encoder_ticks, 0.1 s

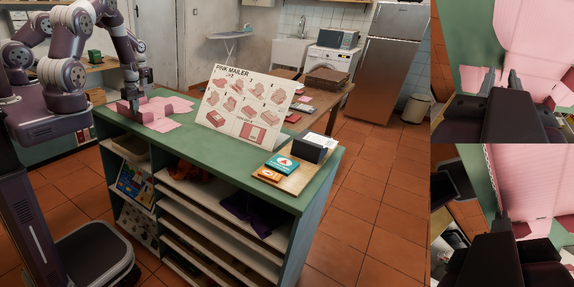R joints -24 32 26 101 -1 22 -65, 397 -41 51, -1 -1 -100, 100 -1 -1, 2. L joints -8 51 12 67 -1 49 9, 568 119 87, 1 1 -100, 1 -100 -1, 30. Torso joints 779. Base. Camera -267 -1028 551, 69 52 -50, 62 -78 4
1776,2406,2340,3198,2039,2299,1310,2,1956,2629,2189,2813,2042,2604,2148,30,779,0,0,2048

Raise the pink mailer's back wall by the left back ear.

1777,2407,2340,3198,2043,2300,1306,0,1955,2638,2189,2807,2042,2601,2148,30,779,0,0,2048
